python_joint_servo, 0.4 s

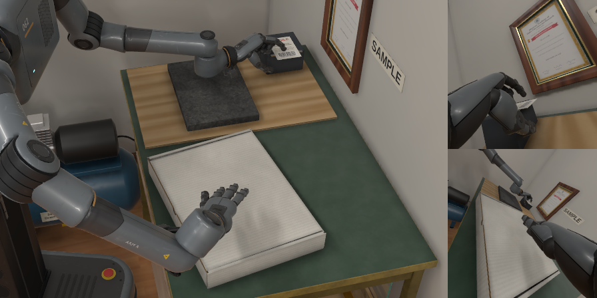R joints 56 71 -96 75 -9 48 61, 552 -260 944, 7 24 -97, 19 95 25, 26, tips 59 103 74, 33 138 102, 6 153 102, -22 144 97. L joints 5 24 -1 83 113 31 -70, 659 454 931, 76 27 -59, -39 -53 -75, 39, tips 17 -6 124, 26 -79 125, 6 -44 75, -13 -40 67. Torso joints 780. Camera 650 -1255 2077, -6 74 -67, 100 9 0
right.servo_j([0.985, 1.246, -1.683, 1.306, -0.160, 0.841, 1.072])
right.gripper.move(0.026)
right.move_thumb(0.059, 0.103, 0.074)
right.move_index(0.033, 0.138, 0.102)
right.move_middle(0.006, 0.153, 0.102)
right.move_ring(-0.022, 0.144, 0.097)
left.servo_j([0.080, 0.423, -0.009, 1.452, 1.968, 0.547, -1.224])
left.gripper.move(0.039)
left.move_thumb(0.017, -0.006, 0.124)
left.move_index(0.026, -0.079, 0.125)
left.move_middle(0.006, -0.044, 0.075)
left.move_ring(-0.013, -0.040, 0.067)
torso.move(0.780)

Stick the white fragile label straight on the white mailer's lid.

right.move_thumb(0.058, 0.104, 0.074)
right.move_index(0.034, 0.142, 0.097)
right.move_middle(0.006, 0.153, 0.101)
left.servo_j([0.115, 0.424, -0.008, 1.406, 1.957, 0.538, -1.211])
left.gripper.move(0.022)
left.move_thumb(0.017, -0.018, 0.124)
left.move_index(0.026, -0.071, 0.125)
left.move_ring(-0.013, -0.039, 0.067)
